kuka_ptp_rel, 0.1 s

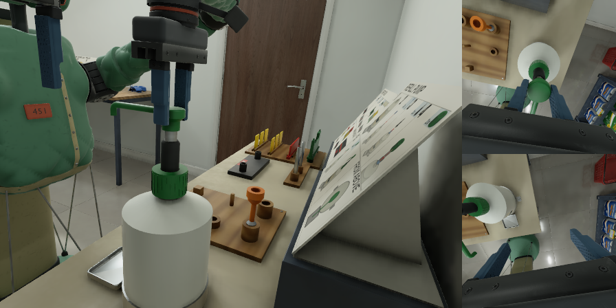R joints 136 67 -111 113 -66 103 -135, 621 -411 358, 0 0 -100, 0 -100 0, 110. L joints 120 4 -101 84 121 -86 73, 708 -235 315, 0 0 -100, -4 -100 0, 38. Torso joints 488. Camera 929 -582 394, -32 90 -31, 93 36 10

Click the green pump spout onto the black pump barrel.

R: PTP_REL {A1 -0.05, A2 -0.04, A3 -0.02, A4 -0.08, A5 -0.01, A6 -0.02, A7 -0.05}
L: PTP_REL {A1 -0.09, A2 -0.01, A3 -0.03, A4 -0.02, A5 -0.05, A6 0.03, A7 -0.03}
L: GRIP(0.6)
